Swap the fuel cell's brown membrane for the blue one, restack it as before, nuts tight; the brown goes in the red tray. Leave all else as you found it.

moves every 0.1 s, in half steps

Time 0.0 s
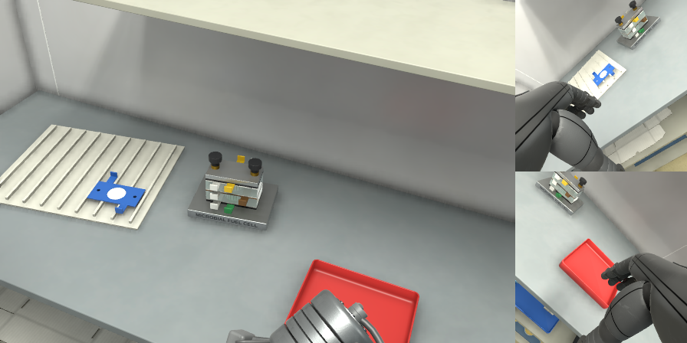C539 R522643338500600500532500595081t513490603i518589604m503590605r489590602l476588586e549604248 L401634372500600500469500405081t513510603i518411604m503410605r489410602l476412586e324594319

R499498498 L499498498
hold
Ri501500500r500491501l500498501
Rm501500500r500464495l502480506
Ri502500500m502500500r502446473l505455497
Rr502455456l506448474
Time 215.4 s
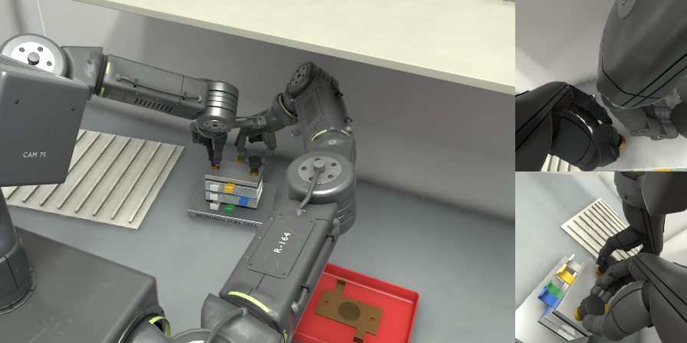C539 R506661462500600500403500525021t513523604i521556605m505556605r492536547l482535543e526618385 L485663467500600500524500403021t512479604i520446605m504445604r492465547l482465543e420597424

R498512497
hold
Rt503511497i498493498
hold
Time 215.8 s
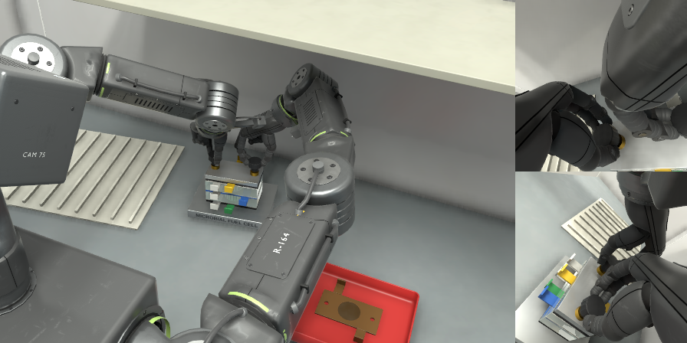C539 R506661462500600500403500525021t513523604i520556605m505556605r492536547l482535543e526618385 L485663467500600500524500403021t512479604i520446605m504445604r492465547l482465543e420597424

hold
R500506496499540498500t503514496i499493498m499493498e549486472 L500500500498540501500t502485496i498507498m501505499r499499500
R500506496499578498500t503515496 L501502497498580501500
R500504496500610500500t502515496e586440429 L499500498500610500500e403518535
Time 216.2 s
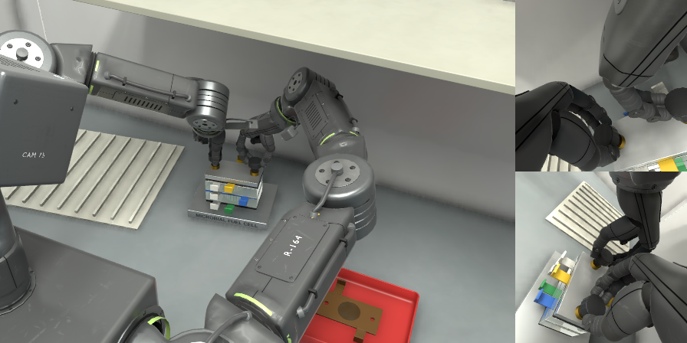C539 R506661462502600500413502549020t514523604i520556605m505555605r492536547l482535543e532616381 L485663467499600500498499400021t512479604i519446605m505445605r491464547l482465543e416596425

R500504496501622502500i499492498 L499502498499622498500
R497506495502626503500e513392455 L499500498499626498500i499508498
R497506495502628503500 L499502498499628498500
R497506495502626503500e425374495 L499500498501628497500
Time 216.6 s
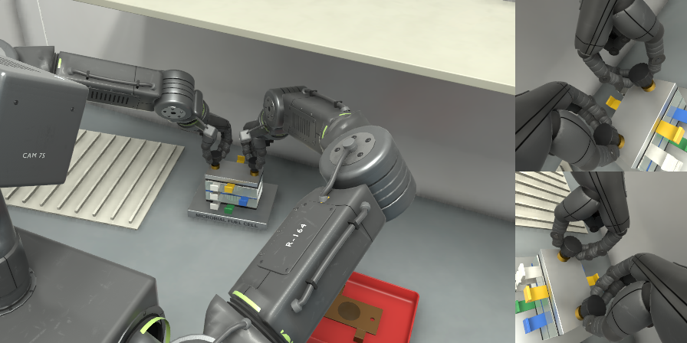C539 R506662462501600499467501595020t512522604i520555605m504555605r492536547l482535543e537599373 L485663466498600499432498426021t512479604i520446605m505445605r491464547l482465543e400601430

R500504496501624502500e411404510 L498500501501626497500
R500504496502624499500e421448520 L498500501501624497500
R500504496502626499500e442492531 L498500501501626497500
R501504497503628498500e459532542 L500502500501628497500
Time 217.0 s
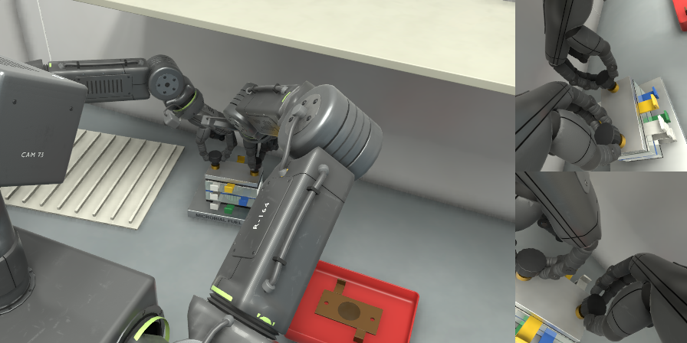C539 R506662462499600499538501593020t513524604i520556605m504556605r492536547l482535543e524587375 L485663467497600500401498489021t514479604i520445605m505445605r491464547l482465543e396613433

R501504497503626498500e469560550 L500502500498628497500e581560500
R501504497502596499500e477558544 L499500498498598497500t498485496
R501504497502556499500
hold
